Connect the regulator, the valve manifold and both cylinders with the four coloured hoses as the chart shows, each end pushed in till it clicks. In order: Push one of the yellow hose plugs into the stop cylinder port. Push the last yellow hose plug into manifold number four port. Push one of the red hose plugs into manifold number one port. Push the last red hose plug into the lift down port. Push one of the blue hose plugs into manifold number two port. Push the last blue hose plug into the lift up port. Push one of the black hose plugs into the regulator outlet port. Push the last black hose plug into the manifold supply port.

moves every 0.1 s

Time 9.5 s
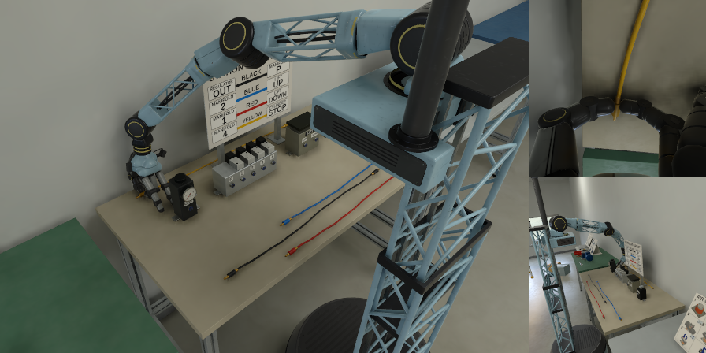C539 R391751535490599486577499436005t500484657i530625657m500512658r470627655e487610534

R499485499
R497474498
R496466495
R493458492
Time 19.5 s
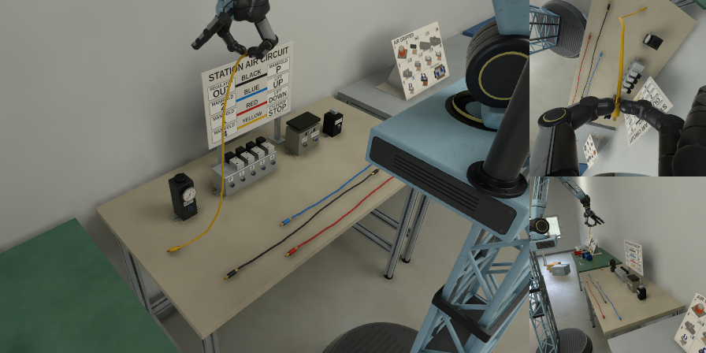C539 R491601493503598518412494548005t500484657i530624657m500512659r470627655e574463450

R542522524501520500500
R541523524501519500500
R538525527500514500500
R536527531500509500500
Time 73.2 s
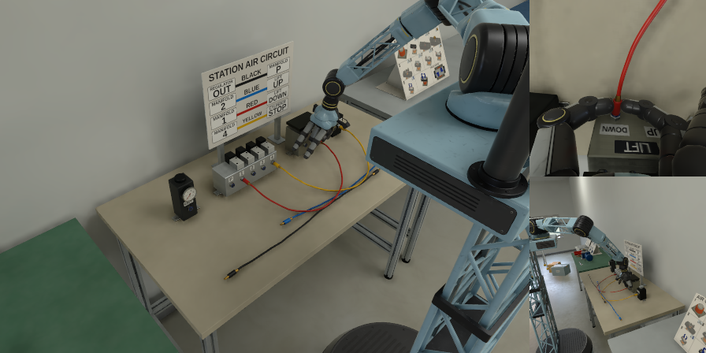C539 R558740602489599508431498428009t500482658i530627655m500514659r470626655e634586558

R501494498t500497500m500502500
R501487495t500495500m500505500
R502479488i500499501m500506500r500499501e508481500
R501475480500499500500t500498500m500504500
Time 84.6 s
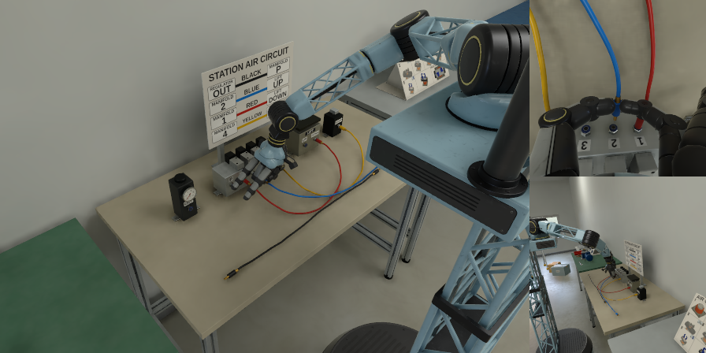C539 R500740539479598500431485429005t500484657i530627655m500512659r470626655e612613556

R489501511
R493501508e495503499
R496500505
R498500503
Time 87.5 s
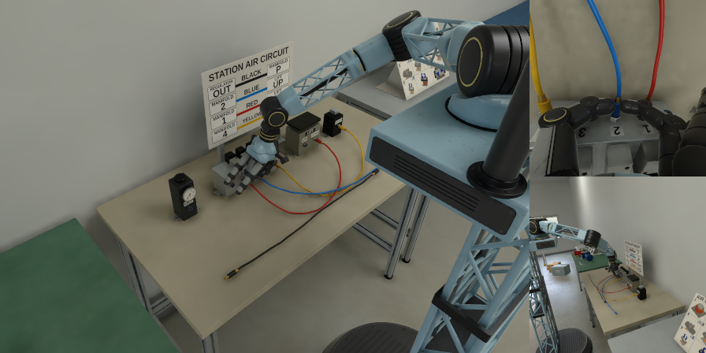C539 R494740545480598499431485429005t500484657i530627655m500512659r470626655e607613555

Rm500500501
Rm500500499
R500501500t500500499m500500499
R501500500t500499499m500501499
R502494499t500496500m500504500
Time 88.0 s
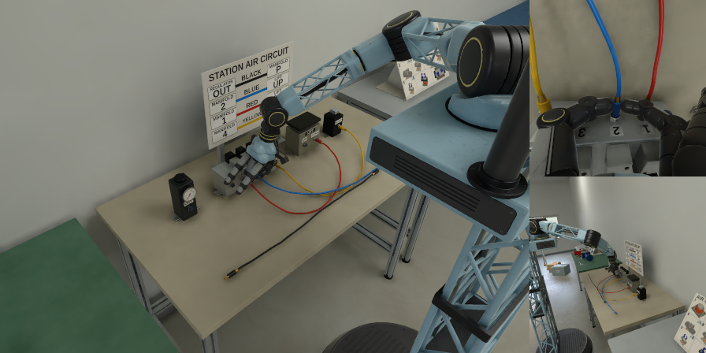C539 R494740545480598499431485429009t500482657i530627655m500514659r470626655e607613555

R505487499t500495500m500504500
R512480499t500497500m500504500e515486504
R521478500t500499500i500499501r500499501e524485504
R534478504m500501501e535482504
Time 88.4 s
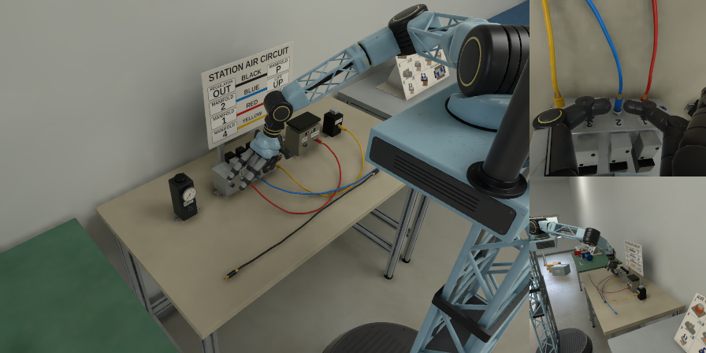C539 R497735545480598499431485429017t500478657i530627655m500518659r470626655e612608557

R544481508t500501501i500498501e543480503
R551485512i500499501r500499501e549482500
R553489514e550481498
R555492516500504499500e550485495
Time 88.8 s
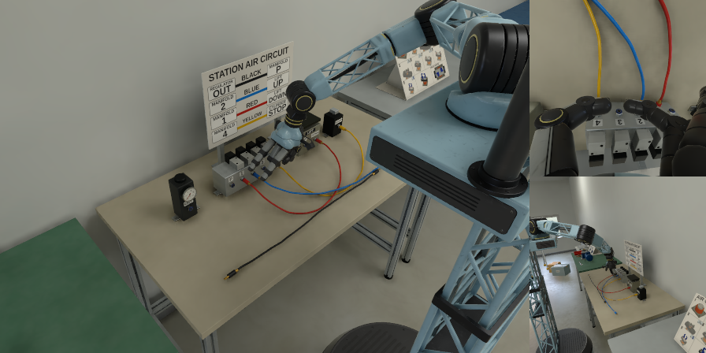C539 R518727549480598500431485429017t500479658i530625656m500519660r470625656e631600557

R555495517500508499500e549486493
R554496518500512499500e549490490
R554496519501514499500e548490488
R554498519501515499500e546492486
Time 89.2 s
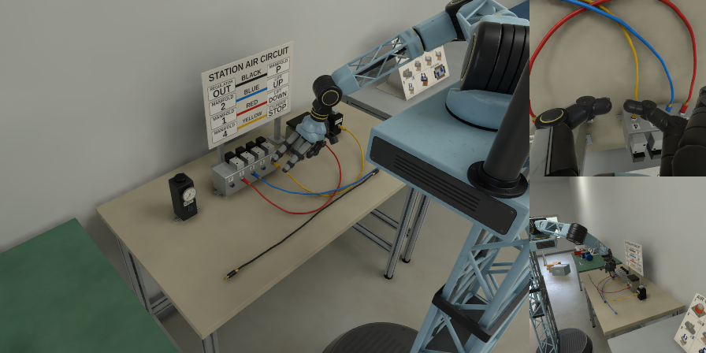C539 R540725556481598503421486440017t500479658i530625656m500519660r470625656e652596553

R553498520501515499500e544491485
R552499521501516499500e543494483
R553499522501516498500e541494482
R553500522501516498500e539495481
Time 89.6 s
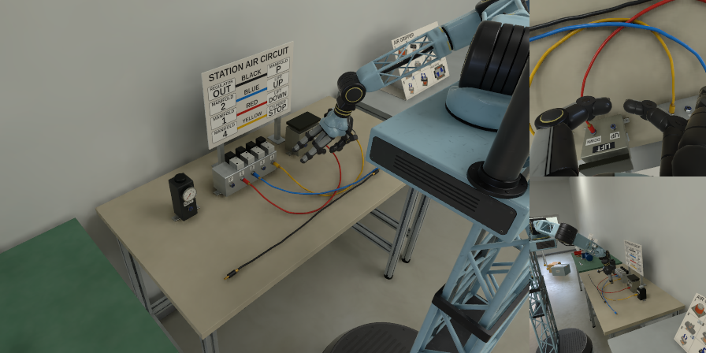C539 R562724564483598509410488459017t500479658i530625656m500519660r470625657e670593546

R552500522501517498500e536495481
R552500522501517498500e533495481
R552500523501517498500e530496481
R551501524501517498500e529495481
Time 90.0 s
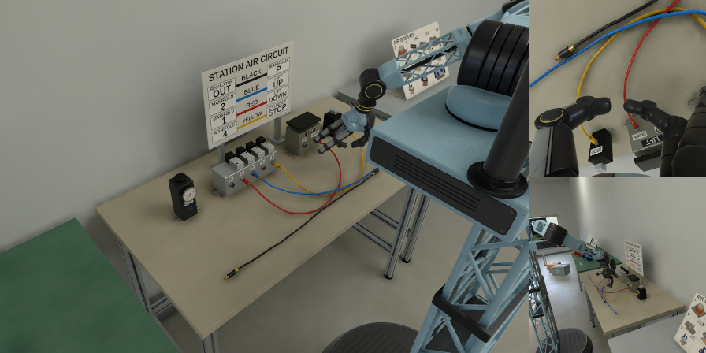C539 R584724573488598513402490481017t500479658i530625656m500519660r470625657e684591537

R551501524501517498500e527497481
R551501525501518498500e524498482
R551502525501518498500e522497483
R551502525500518498500e518499485
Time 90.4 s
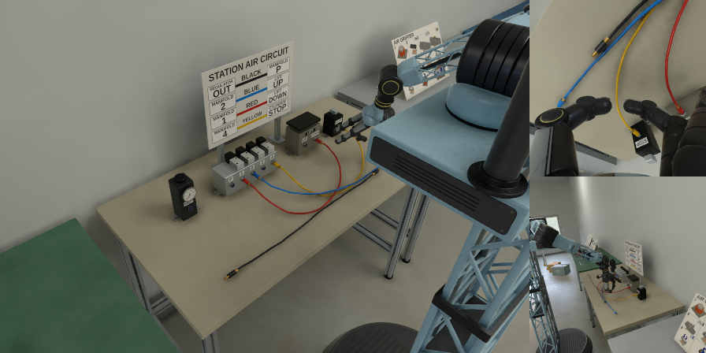C539 R602725582493598516400492503017t500479658i530625656m500519660r470625657e694590530

R550503525500518498500e516501486
R549504525500519498500e514503487
R547505524501519498500e512501489
R542505522501518498500e508504492
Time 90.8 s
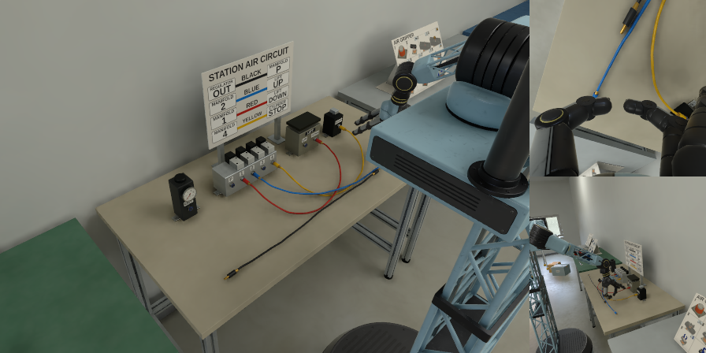C539 R625726593500599517405495532017t500479658i530625656m500519660r470625657e700591524

R538505520500516498500e506504494
R531506517500515498500e503507496
R525507514500513498500
R517508510500511498500
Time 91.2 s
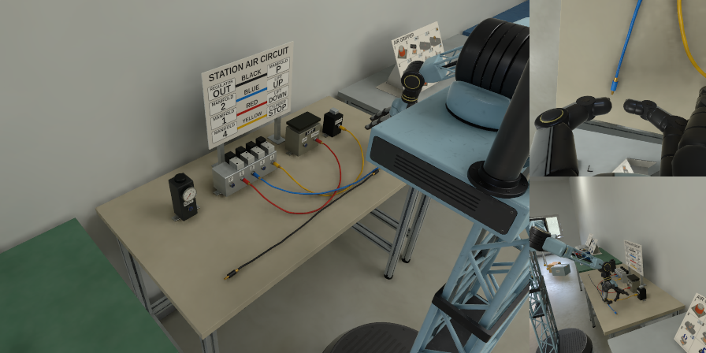C539 R639729600506599516414497552017t500479658i530625656m500519660r470625657e701593523

R511509506500509499500
R505506503
hold
hold
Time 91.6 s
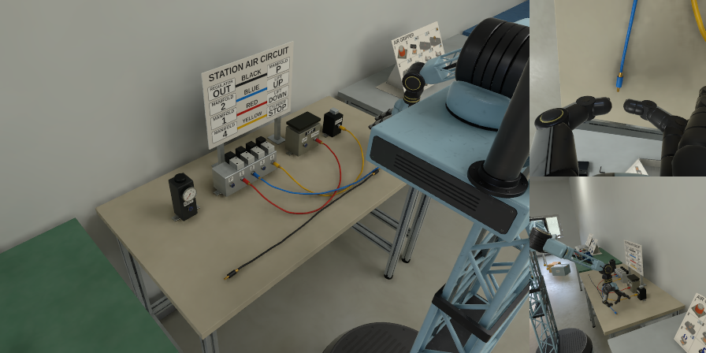C539 R642731602508599515419497558017t500479658i530625656m500519660r470625657e700595523

hold
hold
R497510500500497499500e497510501
R494521500501494499500
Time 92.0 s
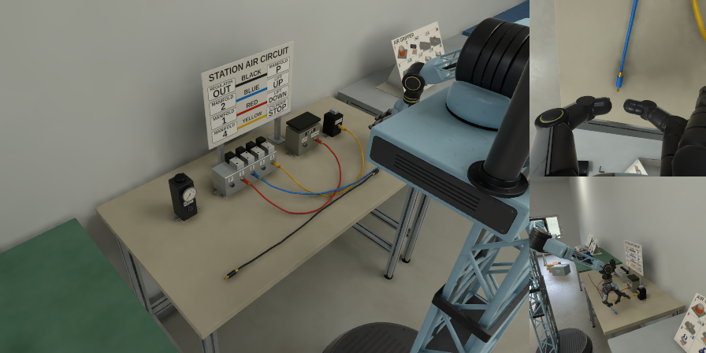C539 R642731602508599515419497558017t500479658i530625656m500519660r470625657e700596523

R494531500501493500500
R497532501501494500500e492521503
R499529500e493521502
R499524499500499500500e494519501
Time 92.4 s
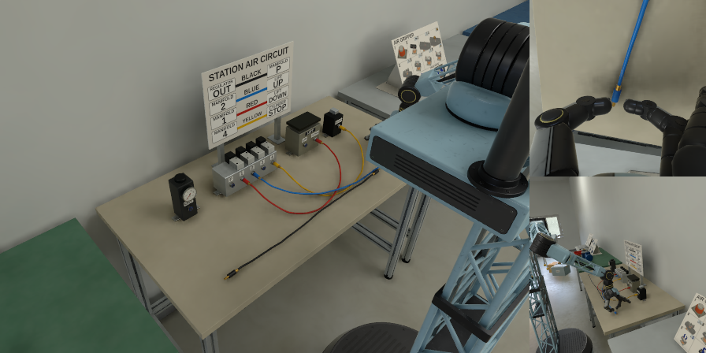C539 R640745602507598517414498550017t500479658i530625656m500519660r470625657e697604525

R499517500
R499512500
R500507500
R500505500
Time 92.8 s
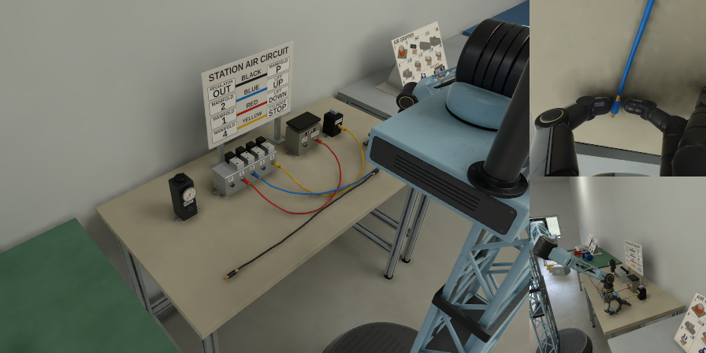C539 R640750602507598516414498551017t500479658i530625656m500519660r470625657e695608525

R500503499
R500502499
Rt500499501m500501500
R500502500
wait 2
Rt500502501m500497500
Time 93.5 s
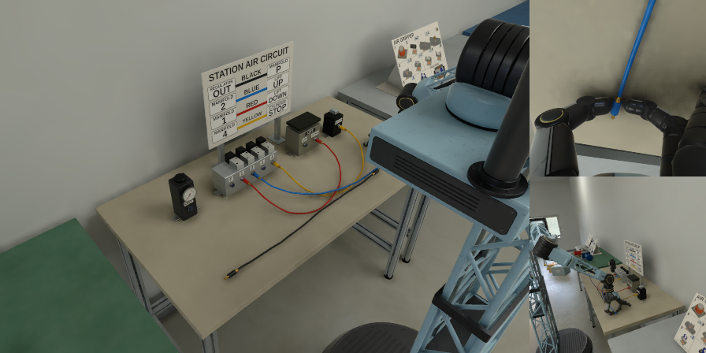C539 R640751602507598517414498551017t500479657i530625656m500519660r470625657e695608525

Rt500504501m500496501
hold
Rt500503501m500495501
R500502499t500498500m500499499
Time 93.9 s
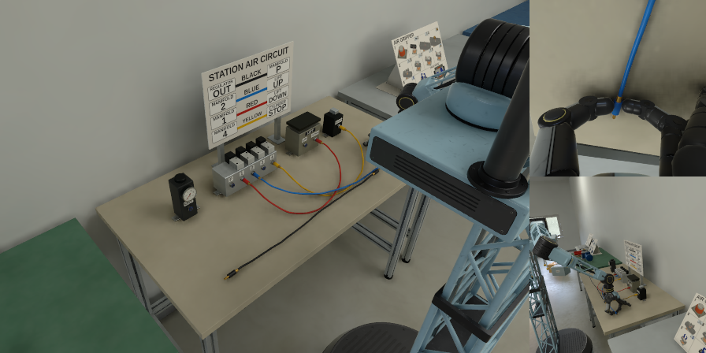C539 R640751602507598517414498550010t500482658i530625656m500516660r470625657e695608525

Rt500505497i500496503m500489494r500496504
Rt500512493i500493506m500479487r500493506
Rt500517490i500493506m500473482r500493506
Ri500492506m500475483r500492506
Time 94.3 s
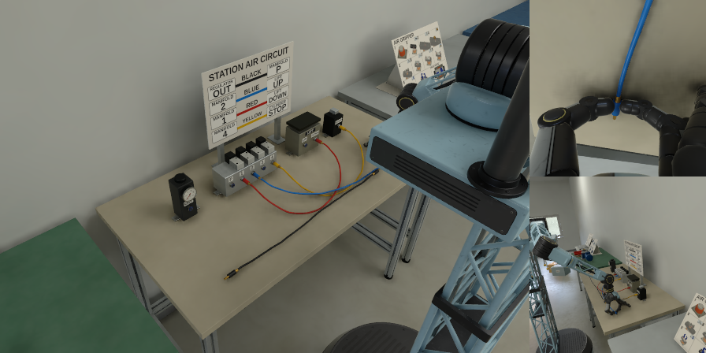C539 R640751602507598517414497551006t500483657i530622659m500512658r470619662e695608525

Rt500518490i500492506m500474483r500492506
Rr500492506
Ri500492506r500492505
Rr500492505
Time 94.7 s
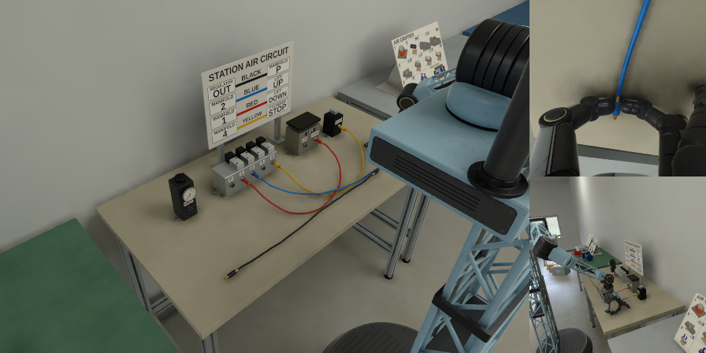C539 R640751602506598517414497551005t500484657i530620661m500513659r470610668e695609525

Rt500517489i500506495r500509493
Ri500511490r500516488
Ri500512488r500516488
Ri500506494r500513489
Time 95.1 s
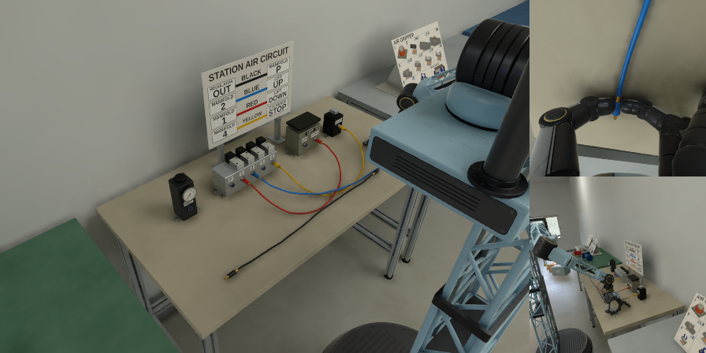C539 R640751602506598517414497551005t500484657i530629653m500513659r470621660e695608525

Ri500499501r500506495
Ri500497503r500502498
Ri500496504
hold
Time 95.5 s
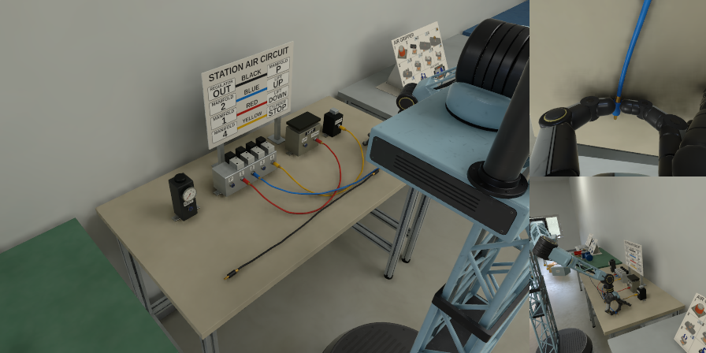C539 R640751602507598517414497551005t500484657i530627654m500513659r470627655e695608525

hold
hold
R499494499
R498486498500499500500e504491499
R493476495500496500500e507484498
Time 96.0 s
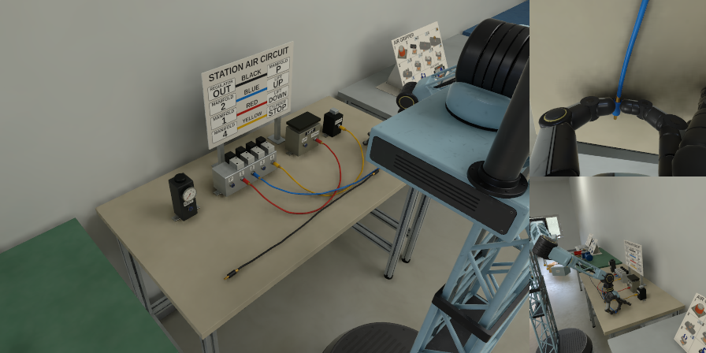C539 R639749602507598517413497550005t500484657i530626655m500513659r470627655e695607525

R487470490500492500500e507479499
R476468484500487500500e504472503
R467470478499483500500e501472505
R460475474499481500500e497477507
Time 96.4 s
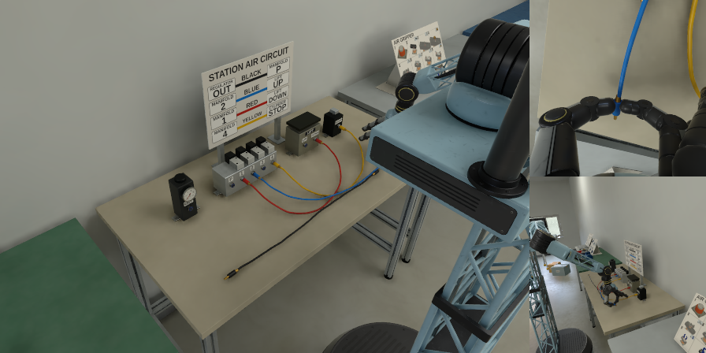C539 R631737596504598518406498535005t500484657i530626655m500513659r470627655e698597526

R456479473499480500500e493482509
R454485474499480500500e488487512
R453491475498480500500e483492515
R454495477498480500500e481495516
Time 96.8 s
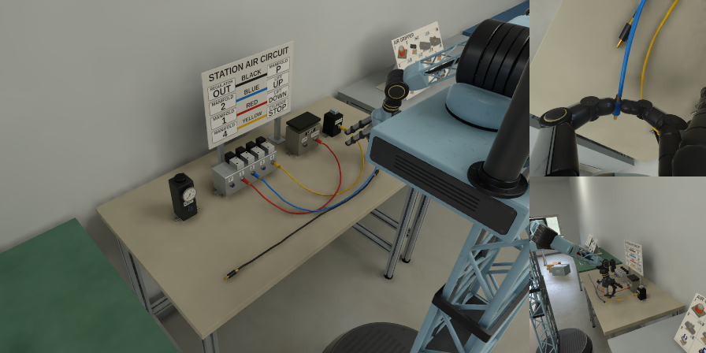C539 R612730586499598517400498508005t500484657i530626655m500513659r470627655e693591530

R454497478499480500500e479496517
R455499481499480500500e476498518
R455502483499480500500e473500519
R456505486499480501500e470503519
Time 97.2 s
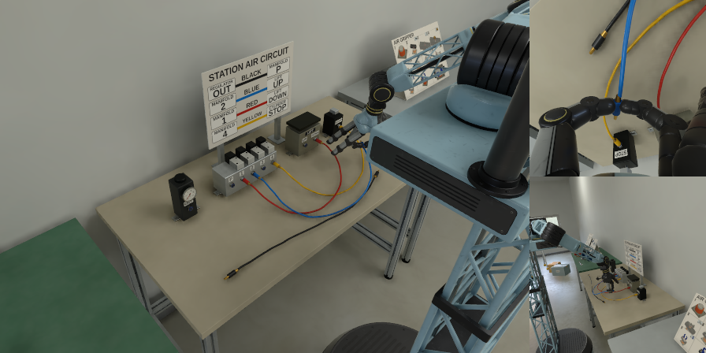C539 R594729578495599515402499479005t500484657i530626655m500513659r470627655e683590538

R457506488499480501500e470504518
R459507492499480500500e468504518
R459509495499481500500
R460511500499481500500
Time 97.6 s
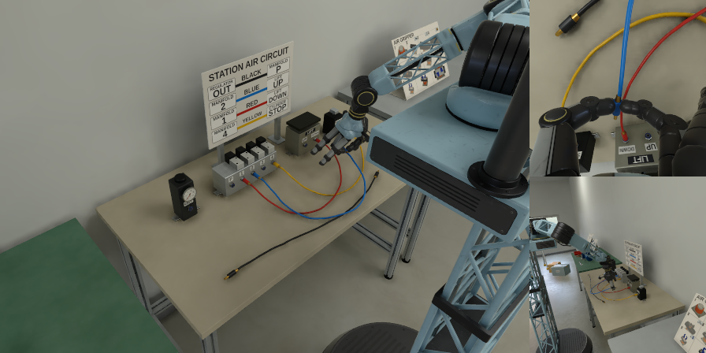C539 R579732574492599513410498456005t500484657i530626655m500513659r470627655e670592545

R461512504500480500500e464505516
R463512509500480500500e464508514
R465512513500483500500e465509512
R470511516500489500500
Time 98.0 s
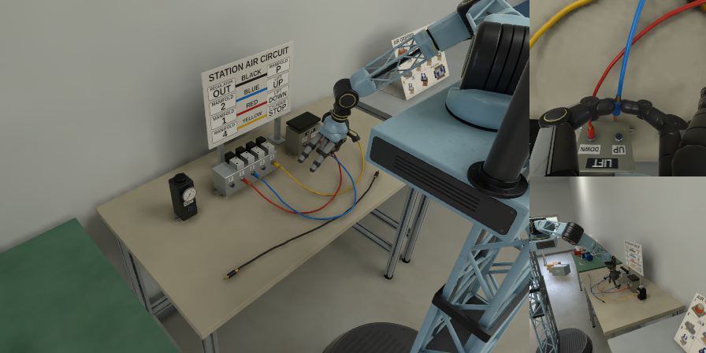C539 R561738578489599509428498431005t500484657i530626655m500513659r470627655e655594552

R476509517
R483505516
R488502513e490506502
hold
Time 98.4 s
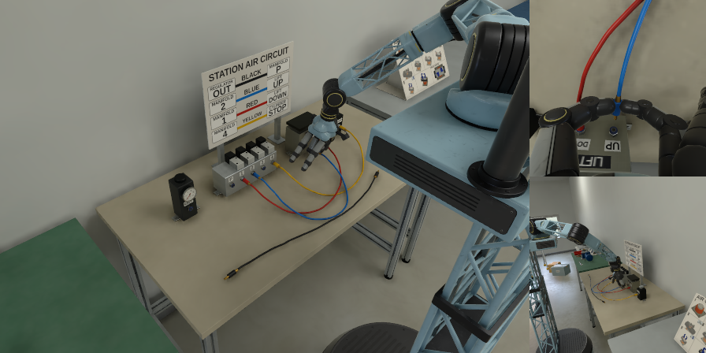C539 R553740584489599508431498428005t500484657i530626655m500513659r470627655e646597554

R498500502
hold
hold
hold
R495500505
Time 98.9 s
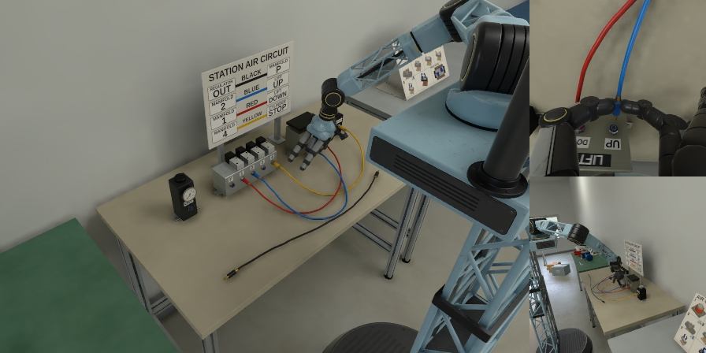C539 R553740585488599509430498428005t500484657i530626655m500513659r470627655e646598554

R490499510
R489499511
R492500507
R496500504
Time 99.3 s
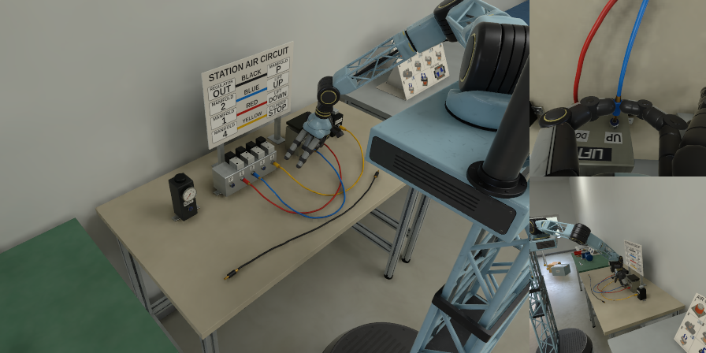C539 R549740588488599509430498428005t500484657i530626655m500513659r470627655e642598555

R497500503
R496500504e501503499
R496500504
R496499505
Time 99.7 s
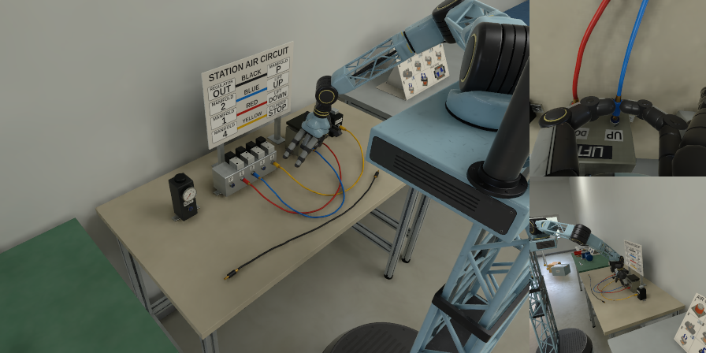C539 R548740590488599509430498428005t500484657i530626655m500513659r470627655e641599555

R494499506
R493499507
R493499506
R493499506
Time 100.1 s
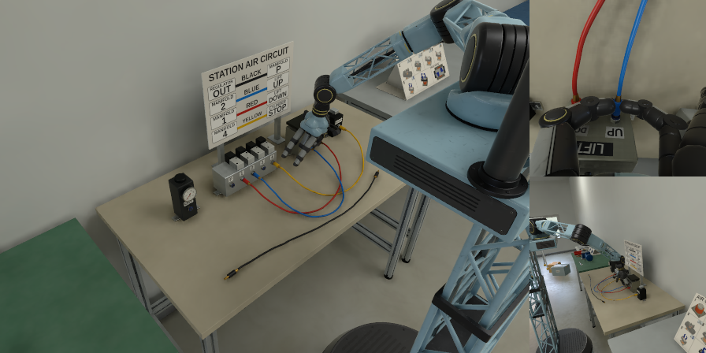C539 R547740591489599509430498428005t500484657i530626655m500513659r470627655e640599556

R493499507
R492499508
R492499508
hold
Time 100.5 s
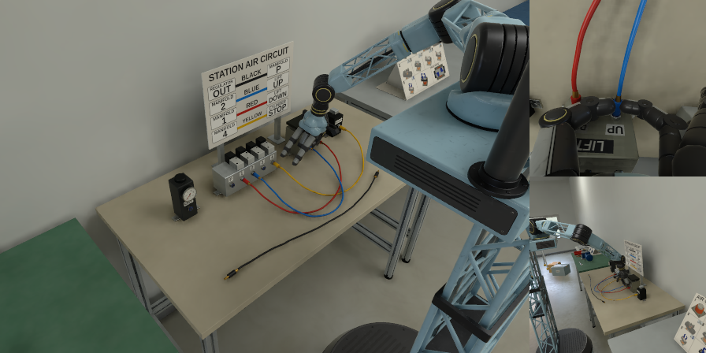C539 R546740592489599509430498428005t500484657i530626655m500513659r470627655e638599556

hold
R496499504
R497500502
R499500500
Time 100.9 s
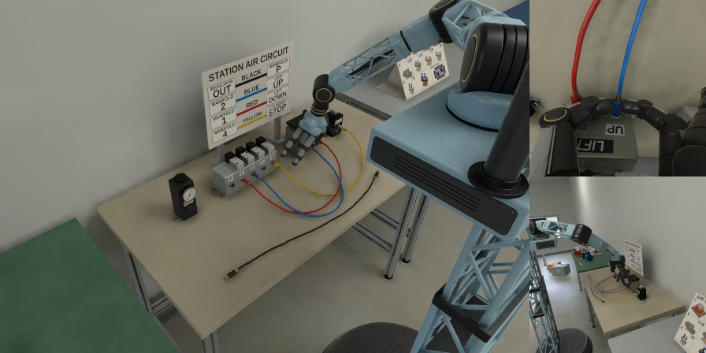C539 R546740592488599509430498428005t500484657i530626655m500513659r470627655e639599556

R501501499
R501501499
hold
hold
Rt500509495m500485492
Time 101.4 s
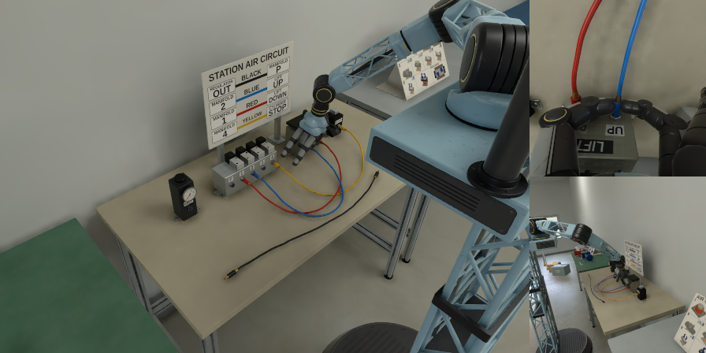C539 R546740592488599509430498428005t500484657i530626655m500513659r470627655e639599556

R499500500t500499500m500499500e502504499
Rm500499500e502504499
Rm500500499
R500501501t500500499m500500499
R500500500t500499500m500501500
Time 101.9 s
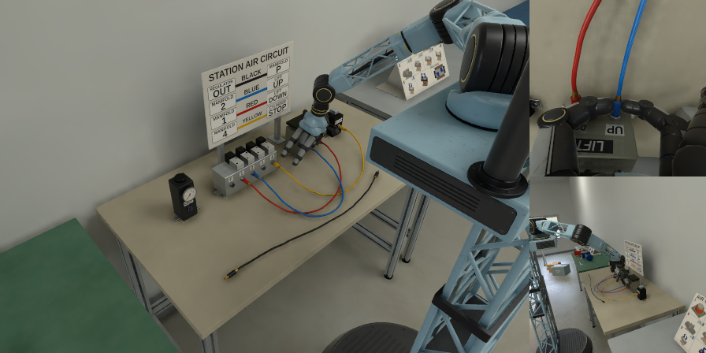C539 R546740592488599509430498428009t500482657i530626655m500515659r470627655e639600556

R501495498t500496500m500503500
R501488496t500495500m500504500
R500481488
R497478479t500499500i500499501r500499501e509482500
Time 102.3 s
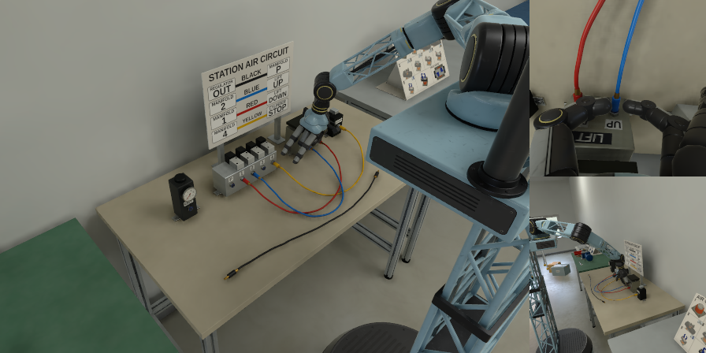C539 R546736590488599509430498428017t500478657i530626655m500518659r470627655e640596556

R493479467t500500501m500501501e507485500
R489482458r500498502e501487501
R484486451e495490502
R482490449e493496502
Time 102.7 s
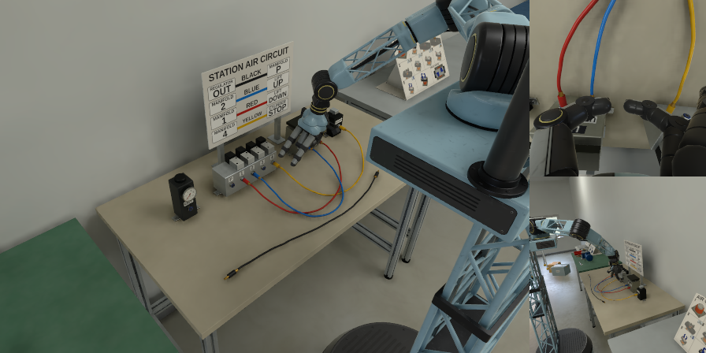C539 R542729574488599509430498428018t500478658i530625656m500519660r470625656e641590556

R480493447500496500500e490501502
R479495447499492500500e485501503
R478497448499488500500e479500504
R478499449500486500500e477501504
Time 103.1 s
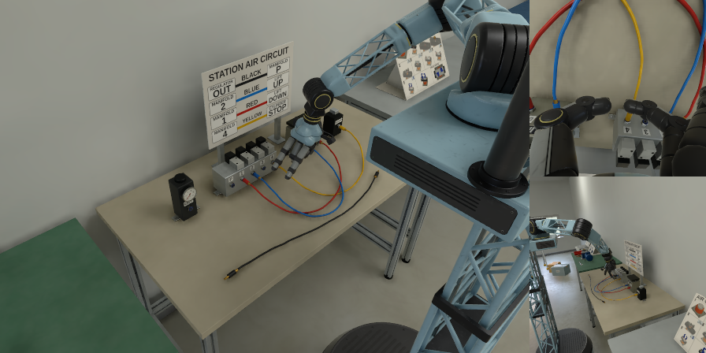C539 R534726553487599508437498422018t500478658i530625656m500519660r470625657e636590557

R477499448500484501500e474504503
R477499448500483501500e472504503
R476500448499482500500e469505503
R476501449499482500500e466506502
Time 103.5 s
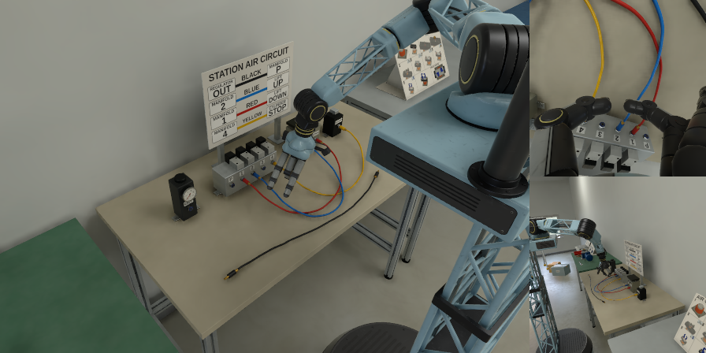C539 R524726532485599505457498410018t500478658i530625656m500519660r470625657e624592559

R475501450500482500500e463507501
R475502449500482501500e460506500
R474502449499482501500e458507498
R474502450499482500500e455508496
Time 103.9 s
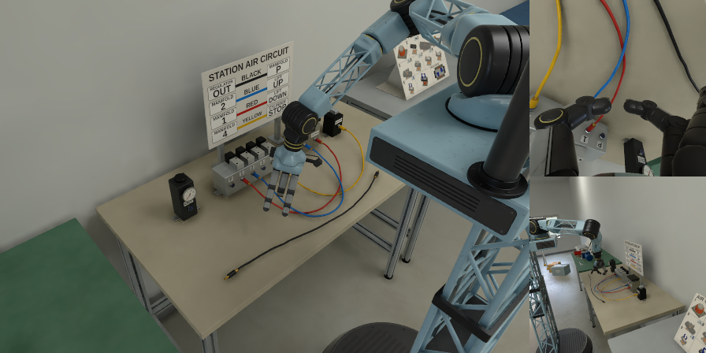C539 R513727512484599501482498402018t500478658i530625656m500519660r470625657e608595559

R474502450500481500500e454507495
R474503450500481500500e452507493
R474503450500481501500e451507490
R474504451499481501500e451506488
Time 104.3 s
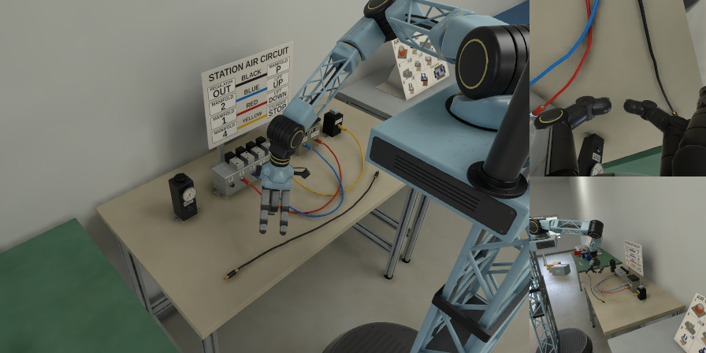C539 R502728492484599497508498400018t500478658i530625656m500519660r470625657e588598556

R474504451499480501500e449505485
R474504452499480500500e450506483
R474504453500480500500e450505481
R474505455500481500500e451504479
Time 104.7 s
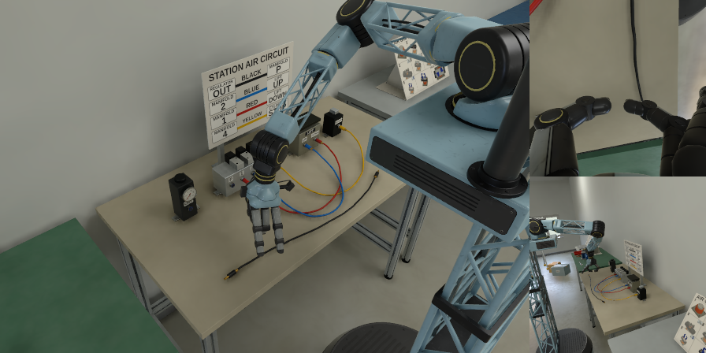C539 R491730472486599492536498407018t500478658i530625656m500519660r470625657e567600550

R475505455499481501500e452504476
R475506457499481501500e455502476
R477506461499481501500e459504475
R479507466500482500500e463503476
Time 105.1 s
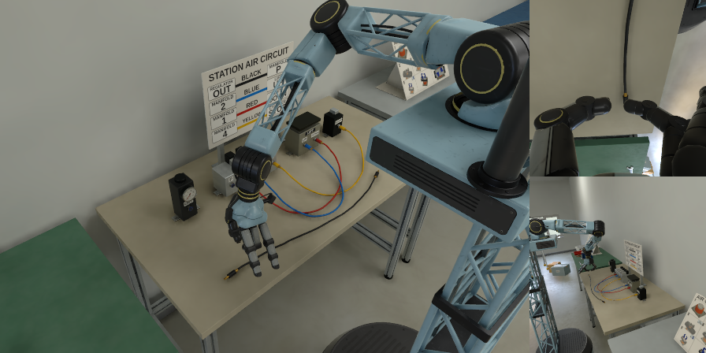C539 R481732455488599488559498420018t500478658i530625656m500519660r470625657e548601540

R483507471500483500500e469503478
R486508475499485501500
R490509483499488501500
R493509489499491501500
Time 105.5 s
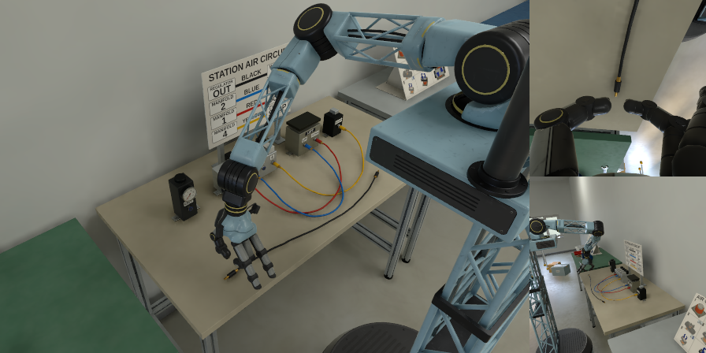C539 R475736445490598485575498434018t500478658i530625656m500519660r470625657e537602532

R497505495500495500500
R499502499500498500500
hold
hold
